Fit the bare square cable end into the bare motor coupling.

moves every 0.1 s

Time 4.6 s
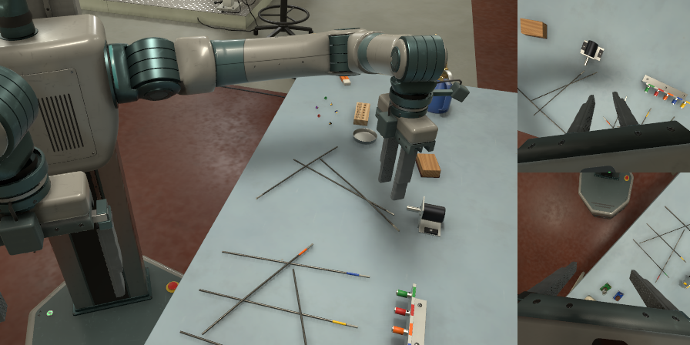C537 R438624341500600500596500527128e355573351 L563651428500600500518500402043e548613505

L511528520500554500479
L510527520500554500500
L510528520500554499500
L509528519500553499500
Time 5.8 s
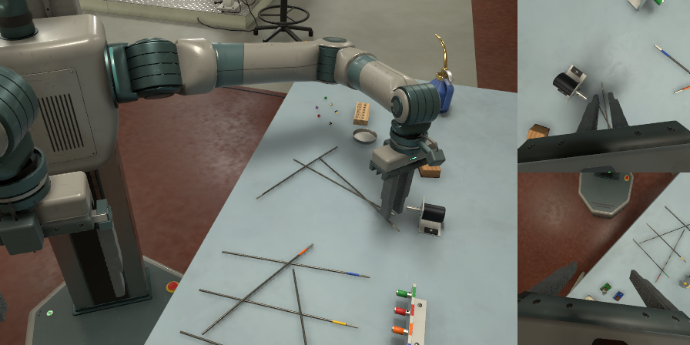C537 R438624341500600500596500527128e355573351 L570679442500600500412500452022e542625520

L499503501
hold
hold
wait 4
L498497501
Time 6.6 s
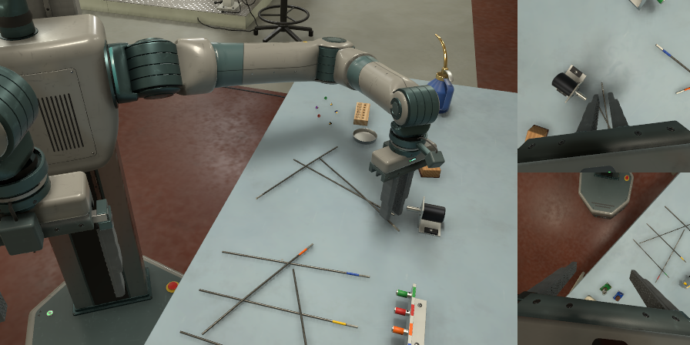C537 R438624341500600500596500527128e355573351 L570680442500600500412500452022e542626521

hold
L498497501
hold
hold
L499502501500501500492
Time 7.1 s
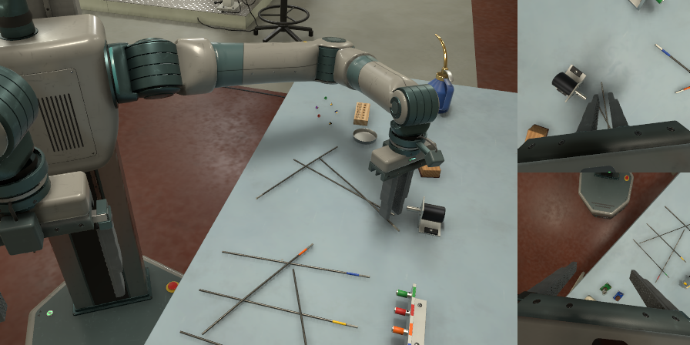C537 R438624341500600500596500527128e355573351 L570679442500600500412500452022e542626521

L499507500
L499513500
L499515500
L499513500
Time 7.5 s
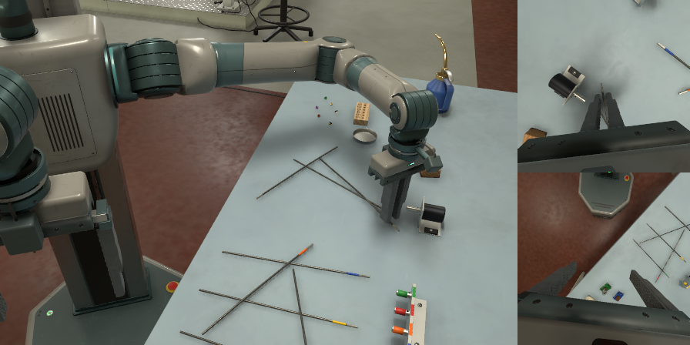C537 R438624341500600500596500527128e355573351 L570683442500600500412500452014e542625521

L499509501
hold
hold
hold
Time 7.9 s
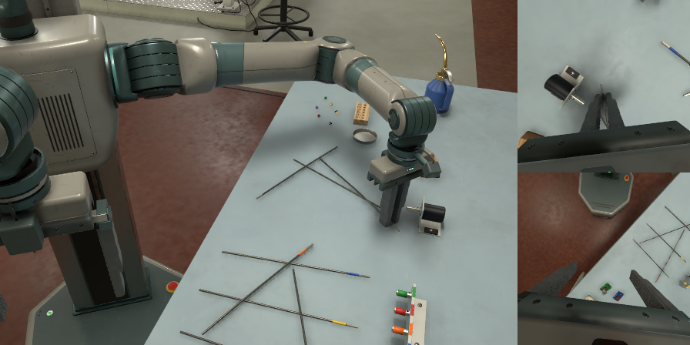C537 R438624341500600500596500527128e355573351 L570685442500600500412500452014e541626521

L499499501499500500486
hold
hold
hold
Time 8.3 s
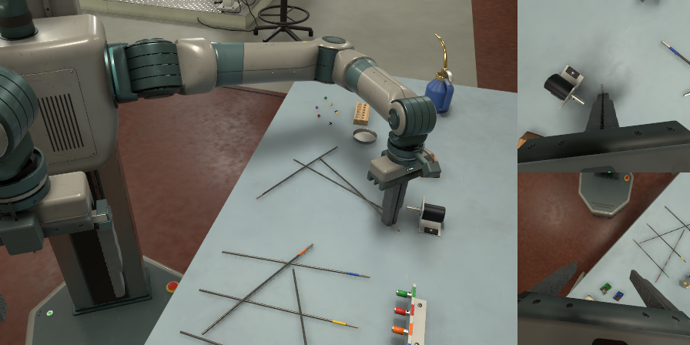C537 R438624341500600500596500527128e355573351 L570686442500600500412500452003e541626522

hold
hold
L499493500501500500500
L499487500503500501500
L498476501509500504500
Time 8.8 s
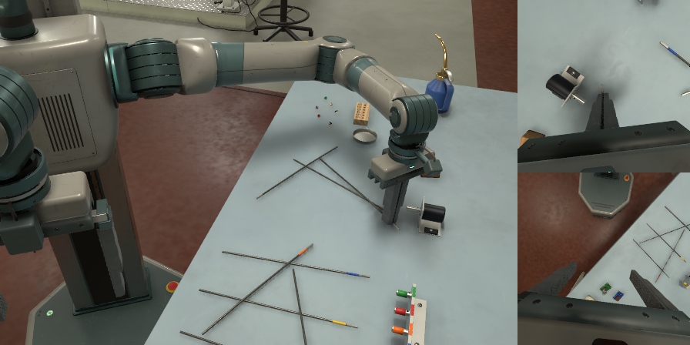C537 R438624341500600500596500527128e355573351 L570684442499600501412500452003e542625521

L497468503515497507500
L496466503514489506500
L496469503510480503500
L495474504505474499500
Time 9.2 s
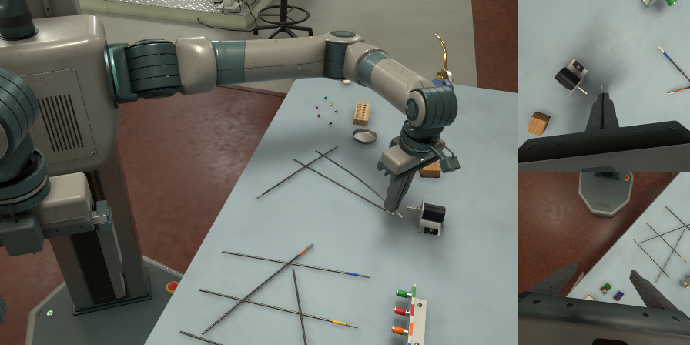C537 R439624341500600500596500527128e355573351 L570674442492599514419502441003e545619513

L494478507503471497500
L493482510503470496500
L491487512503469497500e498507504
L491494514504469497500e498507505
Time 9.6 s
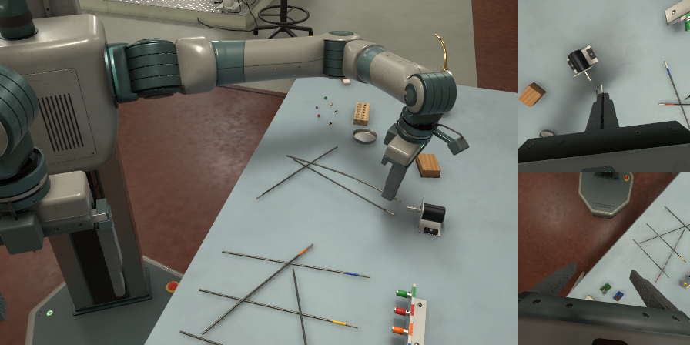C537 R438623341500600500596500527128e355573351 L568669445492599514443507418003e545619514

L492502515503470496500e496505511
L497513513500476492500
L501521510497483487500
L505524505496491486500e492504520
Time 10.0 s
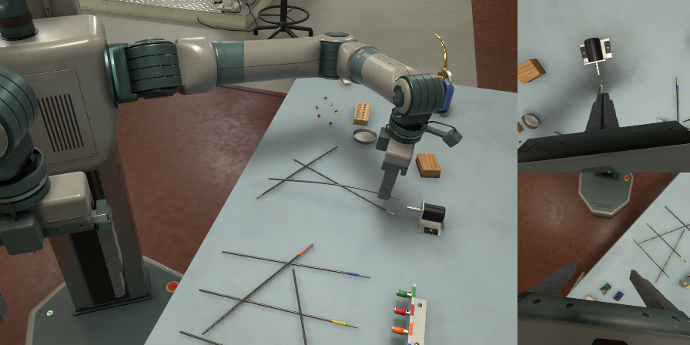C537 R438623341500600500596500527128e355573351 L567673449498599512467511406003e543622519

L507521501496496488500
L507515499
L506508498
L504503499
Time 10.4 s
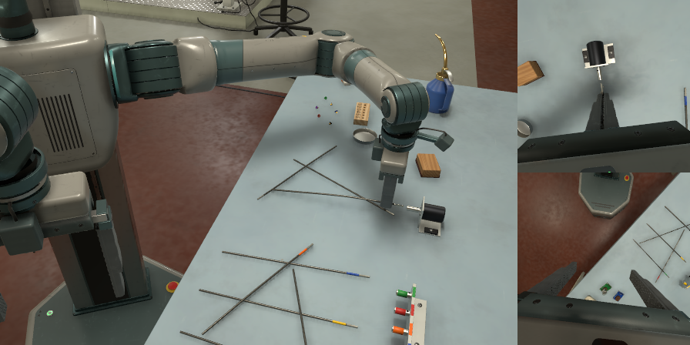C537 R438624341500600500596500527128e355573351 L569678448505599510469511405003e541622523

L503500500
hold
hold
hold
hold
